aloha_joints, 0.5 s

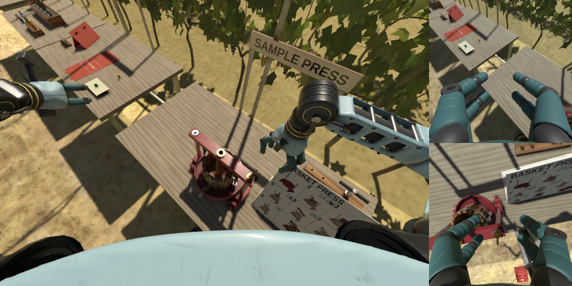R joints 48 64 -53 137 -102 100 34, 333 -203 377, -2 3 -100, -85 -53 0, 63, tips 19 -40 131, 19 39 131, -19 39 131, -19 -39 131. L joints 60 97 -63 124 -119 43 -48, 522 400 479, 77 0 -64, 0 -100 0, 40, tips 19 28 131, 19 -28 131, -19 -28 131, -19 28 131. Torso joints 879. Base. Camera 121 -2 824, 52 -2 -86, -5 -100 0
[1.051, 1.700, -1.100, 2.159, -2.083, 0.758, -0.843, 0.35, 0.019, 0.028, 0.131, 0.019, -0.028, 0.131, -0.019, -0.028, 0.131, -0.019, 0.028, 0.131, 0.832, 1.113, -0.919, 2.387, -1.778, 1.748, 0.594, 0.56, 0.019, -0.040, 0.131, 0.019, 0.039, 0.131, -0.019, 0.039, 0.131, -0.019, -0.039, 0.131, 0.879, 0.000, 0.000, 0.000]

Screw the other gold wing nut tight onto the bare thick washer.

[1.051, 1.700, -1.100, 2.159, -2.083, 0.760, -0.842, 0.36, 0.019, 0.027, 0.131, 0.019, -0.028, 0.131, -0.019, -0.028, 0.131, -0.019, 0.028, 0.131, 0.797, 1.822, -0.792, 2.388, -1.463, 1.457, 0.085, 0.58, 0.019, -0.041, 0.131, 0.019, 0.041, 0.131, -0.019, 0.041, 0.131, -0.019, -0.041, 0.131, 0.879, 0.000, 0.000, 0.000]
